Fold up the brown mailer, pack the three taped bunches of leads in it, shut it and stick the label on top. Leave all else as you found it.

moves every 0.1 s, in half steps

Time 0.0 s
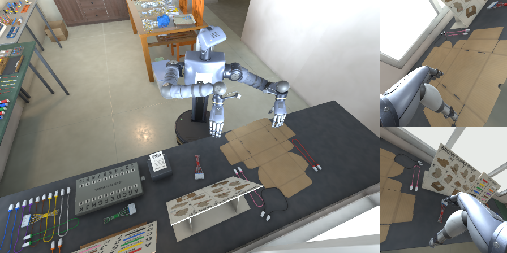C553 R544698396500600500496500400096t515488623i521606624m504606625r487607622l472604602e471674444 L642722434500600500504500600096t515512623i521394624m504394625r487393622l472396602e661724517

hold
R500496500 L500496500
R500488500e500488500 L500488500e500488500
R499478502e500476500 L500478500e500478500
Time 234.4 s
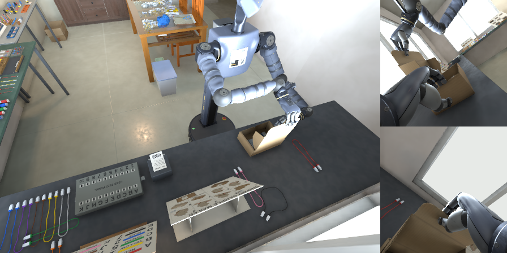C553 R642683395517591462538458417000t515537624i517550625m505550624r487551622l472554610e546657413 L657736429439573470567568529040t515480625i521426625m504424625r488425622l472423609e676706517

Re507570520
Re508562521 Lm500526493
hold
hold
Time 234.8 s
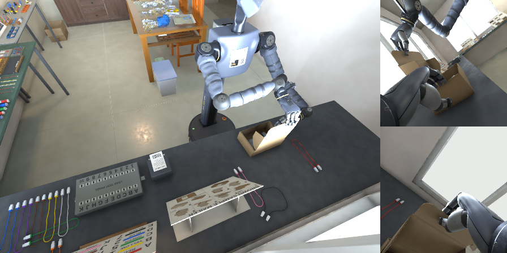C553 R642683395517591462538458417000t515537624i517550625m505550624r487551622l472554610e547669417 L657736429439573470567568529040t515480625i521426626m504424625r488425622l472423609e676706517

hold
R498508499486502492500
R496512507473502487500t503529487l502496498
R493514512467502485500
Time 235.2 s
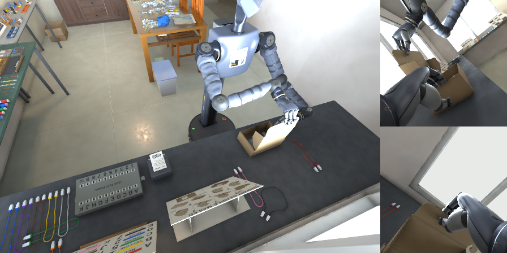C553 R641683397522584450535446424000t515537624i517550625m505550624r487551622l472555610e546671417 L657736429439573470567568529040t515480625i521426626m504424625r488425622l472423609e676706517

R493516512465502484500
R494516510465502484500
R494518510465502484500
R492522514466502483500 Li501506499
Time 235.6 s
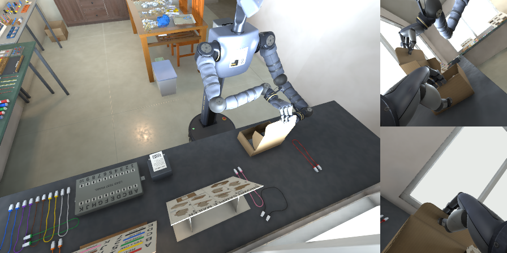C553 R639684401530566431528425440000t515537624i517550625m505550624r487551622l471555610e543676418 L657736429439573470567568529040t515480625i521426626m504424625r488425622l472423609e676706517

R489526519466502483500
R488530521465502484500e496524511
R489532519465502484500e500522512
R492536514466502483500 Lm501526493
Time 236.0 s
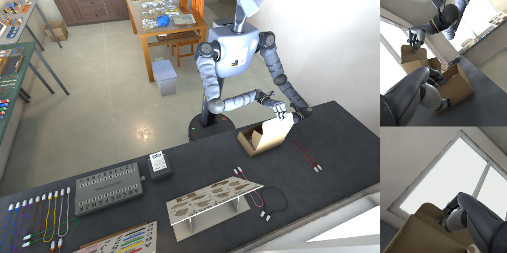C553 R637687407537542417518409462000t515537624i517550625m505551624r487551622l472555610e541681420 L657736429439573470567568529040t515480625i521426625m504424625r488425622l472423609e676706517

R493540508468502484500e500540523
R500548496468502484500e499548530
R506556482470502485500
R510560471471500486500t502528487r501493497
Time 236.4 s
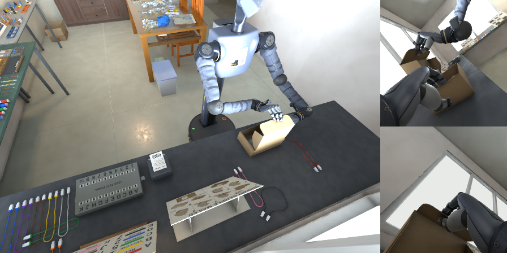C553 R637693407540517410507401485000t515538624i517550625m505551624r487551622l473552609e542689425 L657736429439573470567568529040t515480625i521426625m504425625r488425622l472423609e676706517

R514558464475500488500
R515554462480500491500i503486494l500501500
R514548464485500494500t501521491i503489495m500495498r501496498l500501500
R507528481t500508497i499496498m500498499r501499499
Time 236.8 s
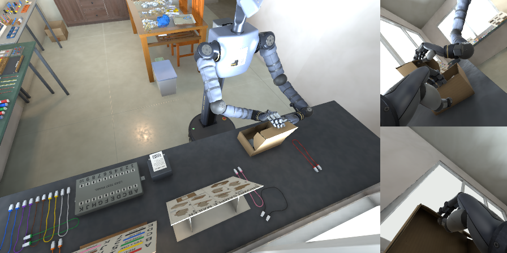C553 R639699402540499408500400502000t515538624i524551625m505551624r487550622l473551608e547692430 L657736429439573470567568529039t515480625i521427625m504425625r488425622l472423609e676706517

R501512498t499500500i492500500m500501500r500501500e491508504
R496500507510500503500t500498500i495501500m500501500r500502500l500502500e478510501
R494494506510500503500t500497500i498502499m500503500r500503500l500503500e478508501
R493490508508500502500t500496500i498503499m500504500r500504500l500505500
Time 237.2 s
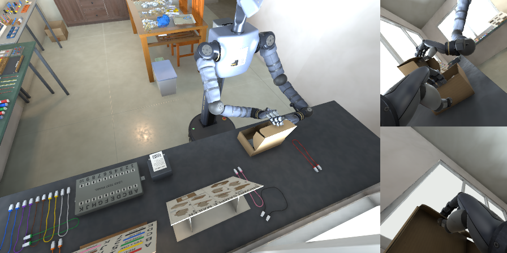C553 R637697405540502409501400498004t515535624i517554625m505554624r487554622l473554608e545694430 L657736429439573470567568529040t515480625i521426625m504424625r488425622l472423609e676706517

R495488509507500504500t500489500i499514499m500510500r500515500l499515501 Lm501526494
R497488510509500505500t500482500i501527500m500522501r499527500l498518501
R496486511510500503500t500499500i503506500m500505501r501510499l500507500
R494482518511500504500t500496500i503504500m500506500r501506499l500507500
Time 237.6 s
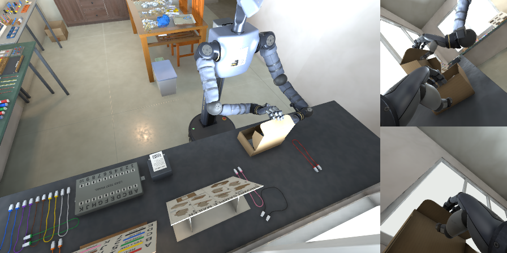C553 R635694409540509409504400492030t515524624i519571625m504569626r487573622l472569609e542693429 L657736429439573470567568529040t515480625i522426625m505424625r488425622l472423609e676706517

R490476524513500505500t500491500i502506500m500509500r501506499l500513500
R486472536520500509500t500480500i502519500m500514500r501514501l500523499
R482470543525500512500t500475500i501524500m500519501r500522500l499522497
R488480528518500508500t501478500i501524500m500523501r500520501l500520494 Li499506499
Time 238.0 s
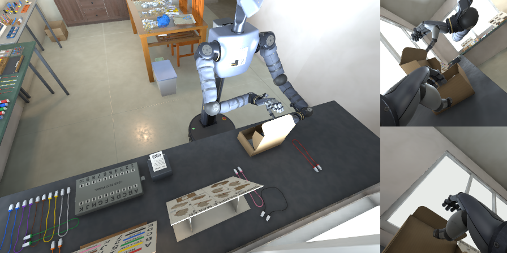C553 R631687418539525411511403478071t515502625i521592626m504587626r488591622l471593607e538694429 L657736429439573470567568529040t515480625i522426625m505424625r488425622l472423609e676706517

Rt501484499i500516499m500522500r500520499l500513494
Rt500489498m500515498l501508496 Lm500526493
Ri500503499
Rm500503499r500502500
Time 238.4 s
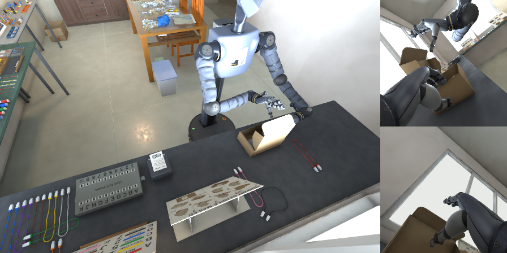C553 R631687418539525412511403477096t515488623i521602625m504606625r488606621l472604602e538694429 L657736429439573470567568529040t515480625i521426625m504424625r488425622l472423609e676706517

hold
R505504491
hold
hold
Lm500526494
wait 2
R509482480517500507500t500508501i500492501m500491500r500492500l500494503
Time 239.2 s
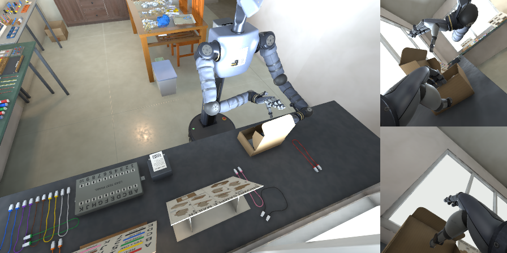C553 R631687418539525412511403477096t515488623i521605624m504606625r488607622l472604602e538694429 L657736429439573470567568529040t515480625i521426625m503424625r488425622l472423609e676706517

R516458468531500514500t500511501i500488501m500487500r500488500l500491505
R520448465538500515500t500514501i500487500m500488500r500488500
R521450468538500515500t500513500i500489500m500488500r500488500l500494503
R521454468535500516500i500495500m500493500r500493500l500493503
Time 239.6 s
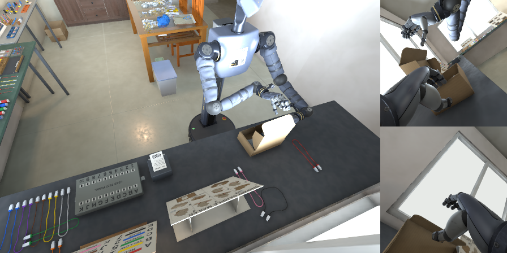C553 R634677413535550421520413454073t515503624i521590625m504592625r488592622l472595607e541690426 L657736429439573470567568528040t515480625i521426625m503424625r488425622l472423609e676706517

R520460465535500516500t500509500i500496500r500492500l500491502
R521476461537500517500t500504500i500497500m500497500r500497500l500497501e529472489
R522492459537500517500i500499500m500499500r500496500l500496500e528474491
R520504458535500516500t501512499i500493500m500496500e525478494
